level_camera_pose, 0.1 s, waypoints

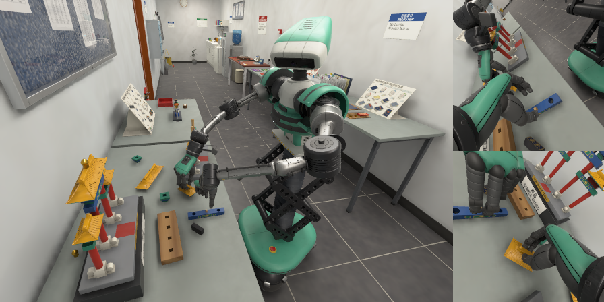R -156 620 765, 0 100 0, -59 0 -81, 7, tips 15 36 124, 24 58 125, 6 58 125, -10 41 58, -21 41 53. L -48 597 648, 0 100 0, 23 0 -97, 43, tips 15 -18 124, 24 -76 125, 6 -76 126, -10 -40 66, -22 -39 59. Base. Camera 672, 2 50 87, 100 -3 0
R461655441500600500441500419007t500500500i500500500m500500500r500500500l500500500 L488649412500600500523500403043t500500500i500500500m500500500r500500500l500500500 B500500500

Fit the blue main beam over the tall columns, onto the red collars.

R467650443500600500441500420000t502518494i498493498m500492496r499501499l500500499 L488653411500600500524500403043i500501500r500500499l500501499
